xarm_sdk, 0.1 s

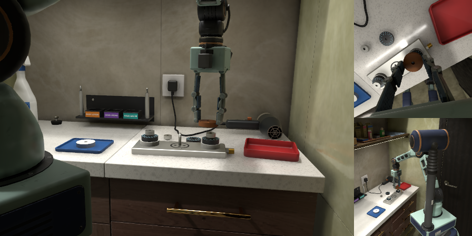R 594 28 966, 0 -1 -100, 18 -98 1, 51. Base. Camera -93 -360 1107, 80 57 -19, 59 -81 2
arm.set_servo_cartesian([593.7, 28.2, 966.1, 179.6, 0.3, 10.3])
arm.set_gripper_position(312)
base.move(0.0, 0.0, 0.0)

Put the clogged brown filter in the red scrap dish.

arm.set_servo_cartesian([627.7, -17.6, 965.4, 179.4, 0.1, 10.3])
arm.set_gripper_position(299)
